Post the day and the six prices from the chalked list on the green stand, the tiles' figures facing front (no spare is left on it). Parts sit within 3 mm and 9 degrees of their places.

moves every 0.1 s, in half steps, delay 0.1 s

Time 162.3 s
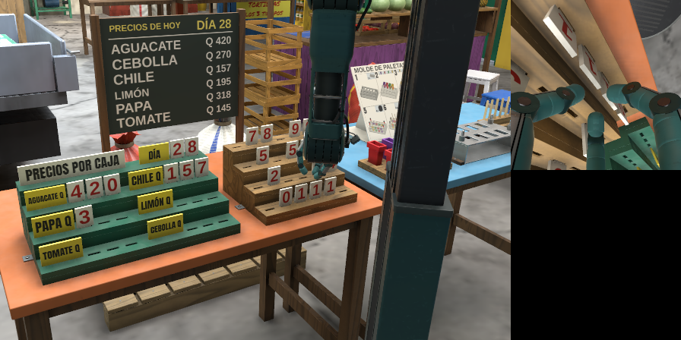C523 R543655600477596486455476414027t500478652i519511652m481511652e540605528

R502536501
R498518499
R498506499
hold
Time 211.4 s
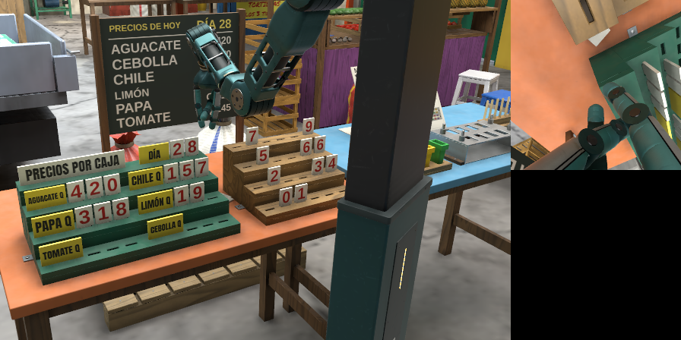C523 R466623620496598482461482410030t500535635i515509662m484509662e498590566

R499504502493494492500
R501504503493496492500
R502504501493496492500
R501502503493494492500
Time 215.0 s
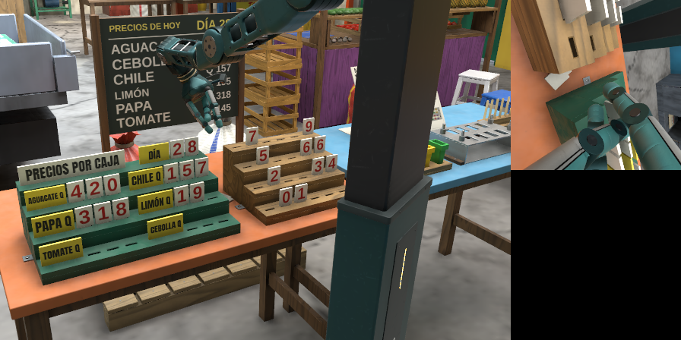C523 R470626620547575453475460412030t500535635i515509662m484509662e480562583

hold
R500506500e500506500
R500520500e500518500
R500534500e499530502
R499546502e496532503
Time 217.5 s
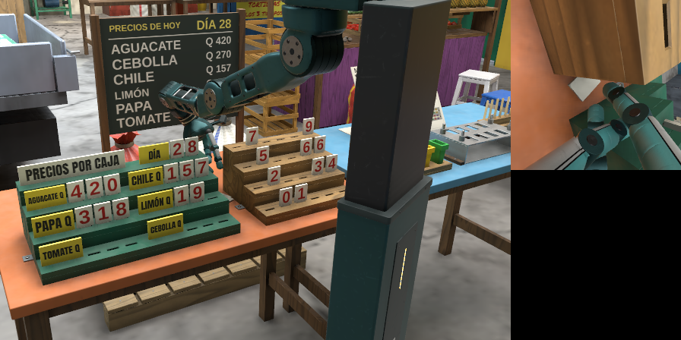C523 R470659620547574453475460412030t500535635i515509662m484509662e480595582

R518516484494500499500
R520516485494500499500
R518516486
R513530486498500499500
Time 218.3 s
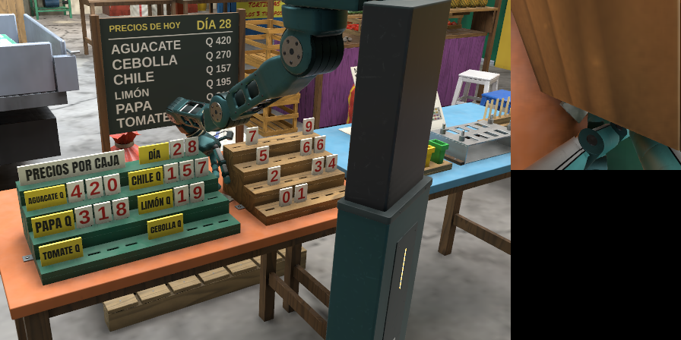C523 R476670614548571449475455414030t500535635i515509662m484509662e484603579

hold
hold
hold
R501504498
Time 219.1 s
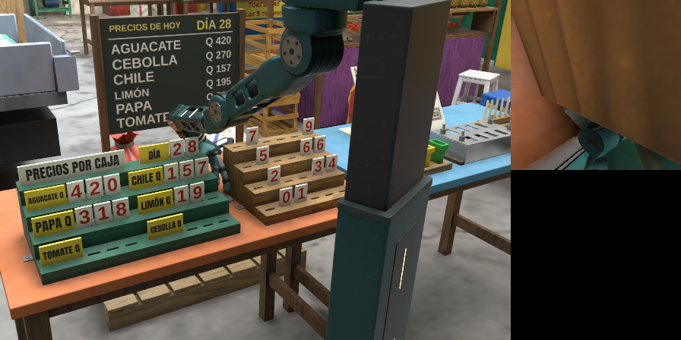C523 R476674613548571449475455414030t500535635i515509662m485509662e484603579

hold
R501504503
R497506505502500501500
R496506509504500502500m498501500
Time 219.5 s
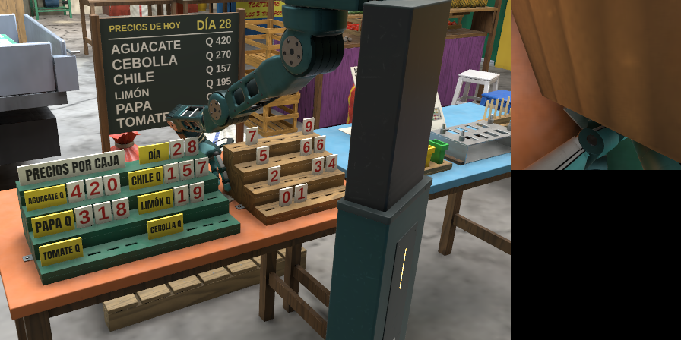C523 R476674613548571449476455414029t500535635i515509662m486508661e483601580

R495506511505498503500
R495506511505498503500
R493506510505498503500
R492506512506498501500
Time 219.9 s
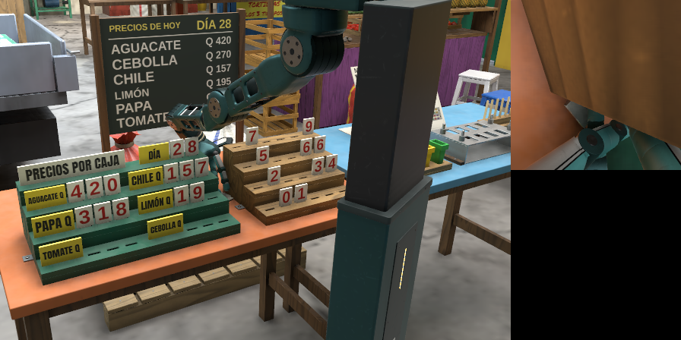C523 R475674615547573451477457413027t500535635i515509662m488507660e483600581

R492504512506498501500
R492504512505498503500
R493504510505496503500m494503502
R491504509505496503500
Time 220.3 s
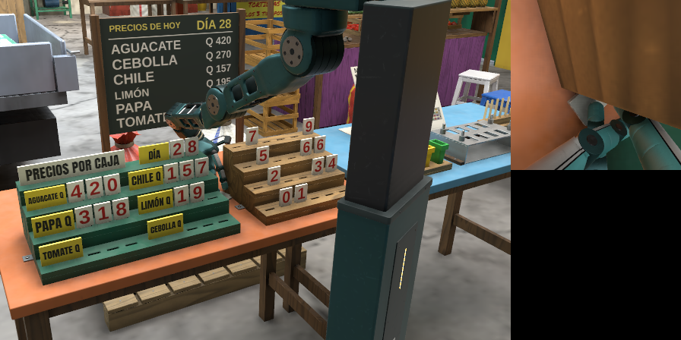C523 R474674617547576455479460411027t500535635i515509662m489507660e482599581

R492504507505498503500m493504502
R491504509505498503500m491505503
R493506510506498501500
R493506510505498503500m489506503
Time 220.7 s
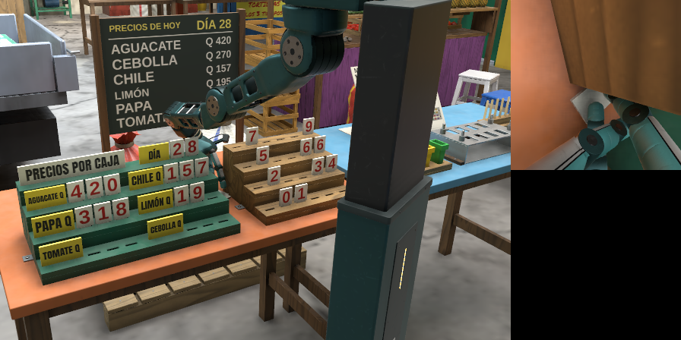C523 R472674619547578458482463409028t500535635i515509662m488507661e482599581

R491506509505498503500m491505502
R491508509505498503500m490506502
R494508508505498503500m490506502
Rm488507503
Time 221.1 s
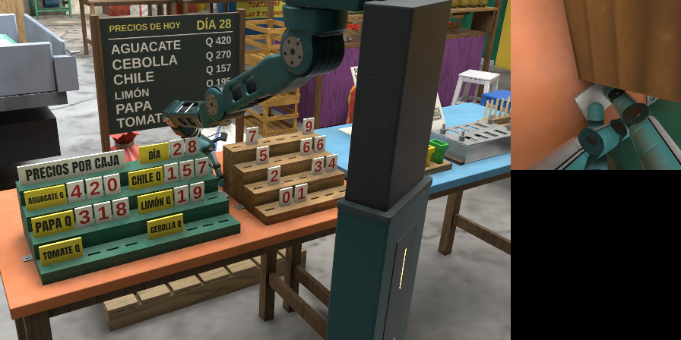C523 R470674621546580462484465408028t500535635i515509662m488507661e481598581

Rm488507503
Rm487507503
hold
R498508499503498499500m485509503
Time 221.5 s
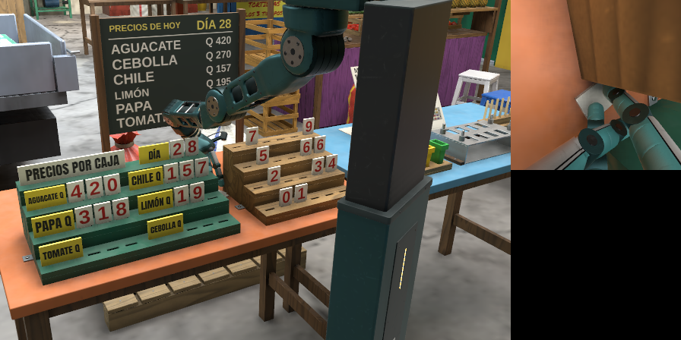C523 R470674622546581463484466407029t500535635i515509662m487508661e482599580

R495508502504496500500m484509503
R490510506505496503500m484509502
R490510506505496503500
R493512510505496504500m487507502
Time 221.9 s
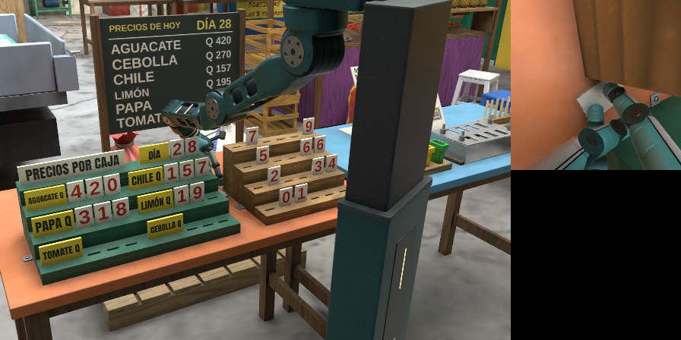C523 R469673623546582466487468406030t500535635i515509662m485509661e482600579

R495512511502496510500m489506502
R497512512503498512500m490506502
R498512510503498512500
R498512510502496514500
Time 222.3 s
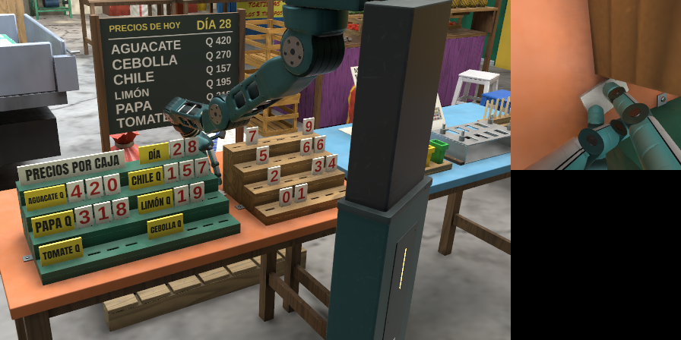C523 R468673625541585469491469405031t500535635i515509662m484509661e484604578

R498512510502496514500
R498512510501496512500
R498512510501496512500
R498512508502498510500
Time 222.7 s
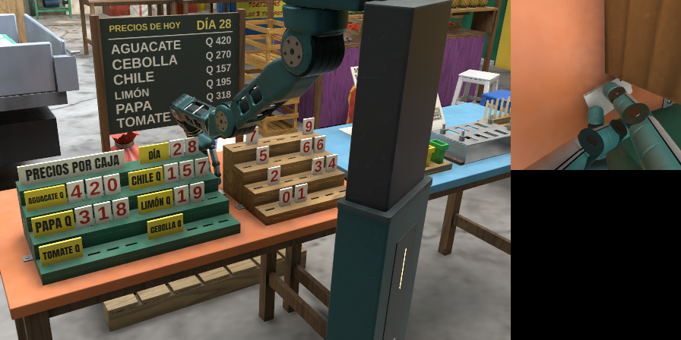C523 R467674627534589470498469405032t500535635i515509662m483510661e488608577

R498512504m490505502
Rm494504502
hold
Rm491505502
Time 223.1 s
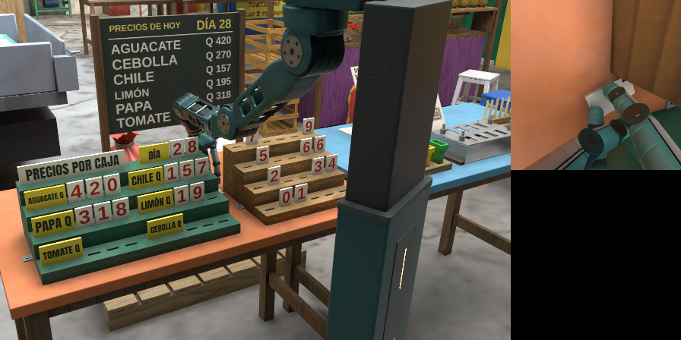C523 R467674628530591471499470405032t500535635i515509662m483510662e489609577

R499512502499500502500m492505502
R499514506499498506500
R498514510499498511500m492504502
R498510510500498513500m496502501
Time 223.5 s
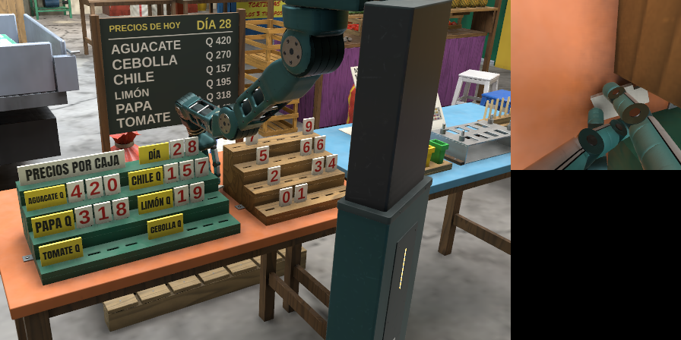C523 R467675629528591470501469405036t500535635i515509662m477513663e490610577

R496504509500496513500m498501500
R498504510500496513500m499500500
R497504512501496512500m501500500
R497504512499496511500m503498500
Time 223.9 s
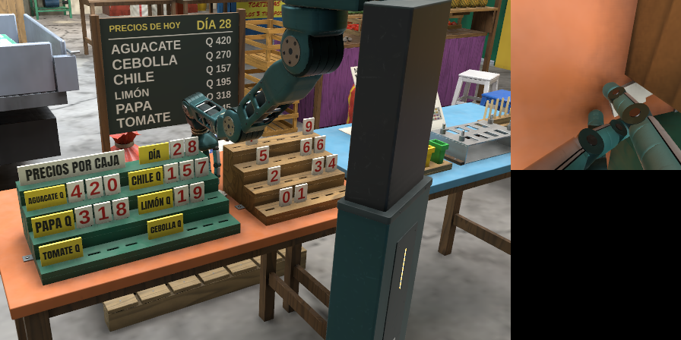C523 R466675631519594471507469405037t500535635i515509662m476514664e493611577

R495502511499498513500m504497499
R496502514499498513500m505497499
R497502512499496513500m506497498
R498502510499496513500m503498499
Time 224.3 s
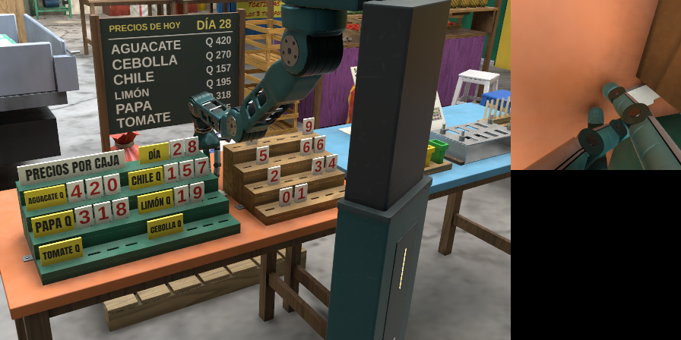C523 R464676634511595470512469406033t500535635i515509662m481511663e495612578

R498502510499498511500m503498499
R497500505499498506500
Rm501500500
hold
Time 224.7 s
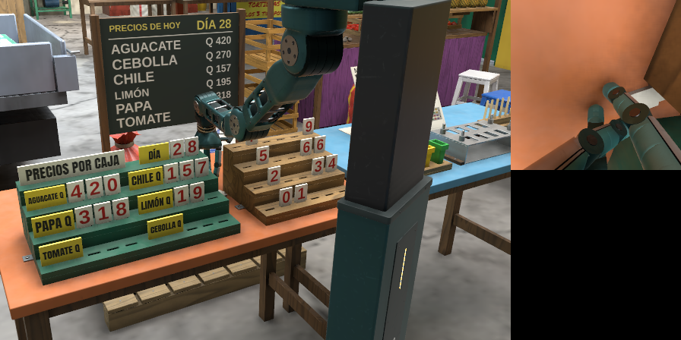C523 R464676635506595469516469406030t500535635i515509662m485509662e497611580

hold
R500494500
R500490500501500498500
R499488497507506490500
R502488492512512479500
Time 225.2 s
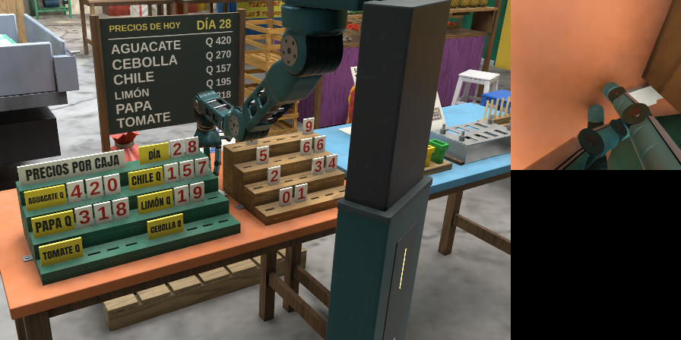C523 R464675635507595470515470406030t500535635i515509662m485509662e497612579

R501488489517514473500
R502488490517514473500
R502490492515514472500
R502492492515514472500
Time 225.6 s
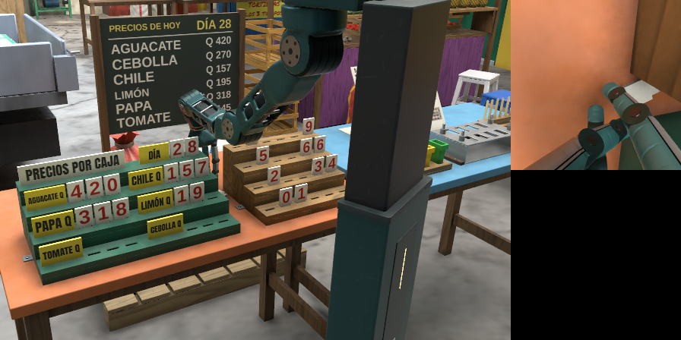C523 R465672634523595480500479402030t500535635i515509662m485509662e492613575

R502494492517514473500
R503494488515514474500
R507494475506514472500
R516496461496516471500
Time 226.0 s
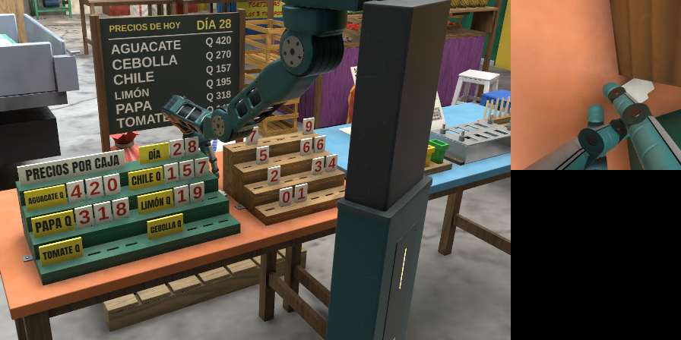C523 R466671631540591486486491401030t500535635i515509662m485509662e486610573

R524500454485516475500
R526502455476514484500
R528506460469512494500
R529508467469510501500
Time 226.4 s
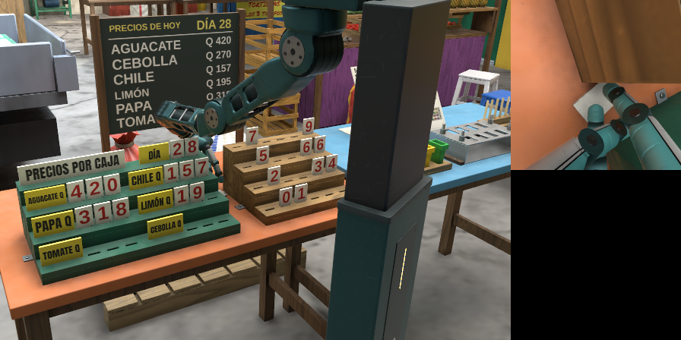C523 R471671621551581471474482405030t500535635i515509662m485509662e481605575

R522510477477508502500
R514512484483506503500
R506510492
R501508498497500501500
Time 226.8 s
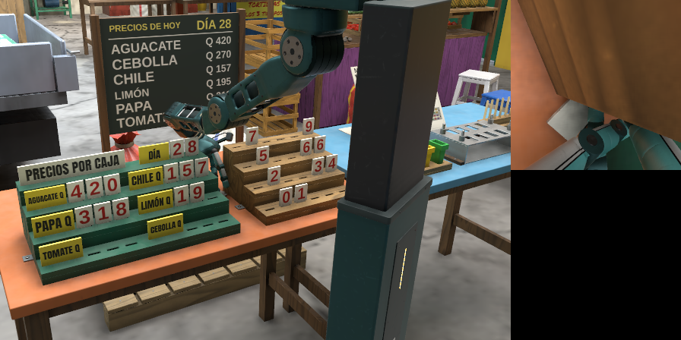C523 R475673616547576455469467411030t500535635i515509662m485509662e483603578

R500506500
hold
hold
R495500506507498499500
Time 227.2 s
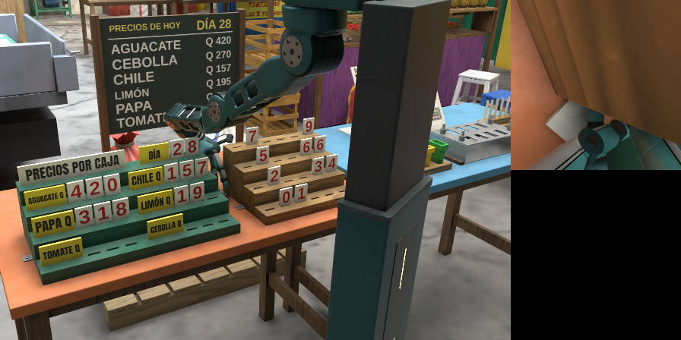C523 R475673616547576455470466411030t500535635i515509662m485508661e483602579

R489500515512496497500m499501500
R486498516517496497500
R484498515517496497500m497502501
R484498515516494499500m499501501
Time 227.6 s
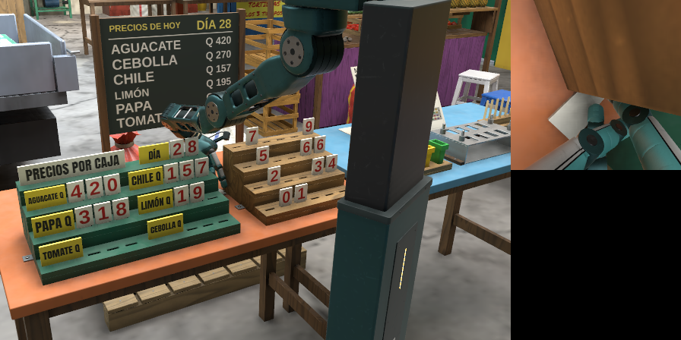C523 R473673619550579463471475407029t500535635i515509662m486508661e482602578

R485498517516494499500m498501501
R488500516516494499500m498501500
R487500514516496499500
R492500507510498498500
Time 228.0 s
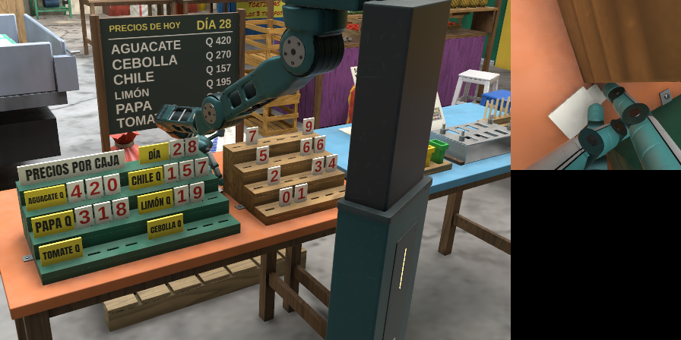C523 R470673623552582475475487404029t500535635i515509662m486508661e480602576

R496500503
hold
hold
hold
R497502507503496504500
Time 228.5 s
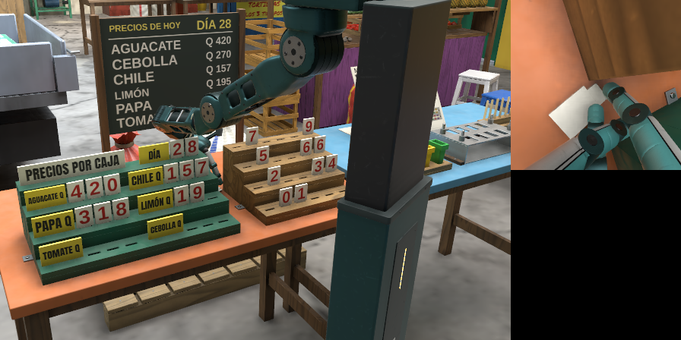C523 R469673624553582478476490404030t500535635i515509662m485509661e479602575

R492502516505494509500
R493502519506494511500m499501501
R495502520506494511500
R492502521503492512500m497502501
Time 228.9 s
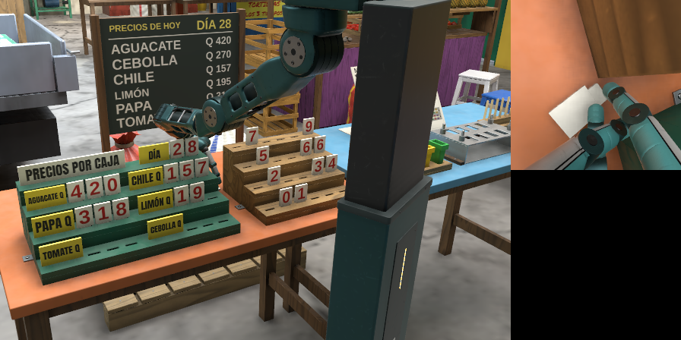C523 R468673626549585482479491403029t500535635i515509662m486508661e481605574

R492502521503492512500
R492502521503494512500
R493502519503494512500m496502501
R497502512
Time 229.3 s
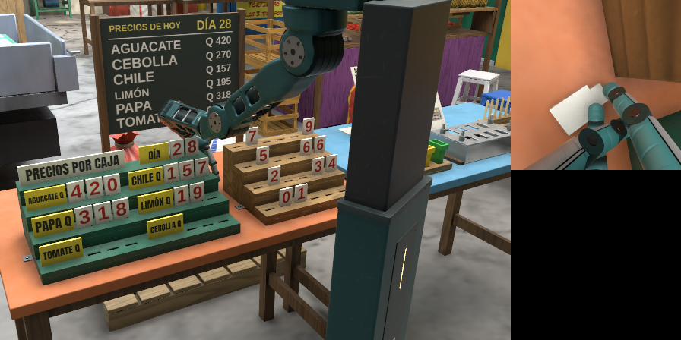C523 R466673631542590487485492401029t500535635i515509662m486508661e484608574

R497502505501498503500m496502501
Rm496503501
hold
Rm495503501
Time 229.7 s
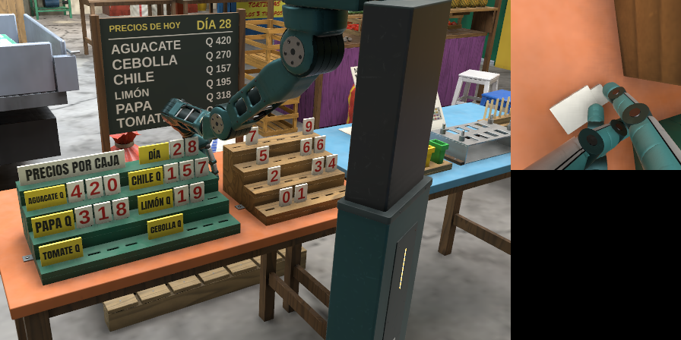C523 R465673633539591488488492401030t500535635i515509662m485508661e485609574

hold
R500492500
R499482502502502501500
R497468507507510508500m499500500
R495456511513518515500m503498500
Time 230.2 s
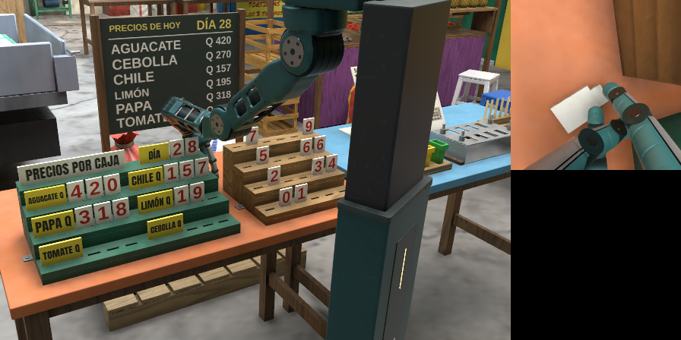C523 R465671633538592488487493401033t500535635i515509662m481511662e485609574

R495448515518528522500
R496444518525534527500m503498499
R498444519528538531500m500500499
R499444515527538532500m499500500
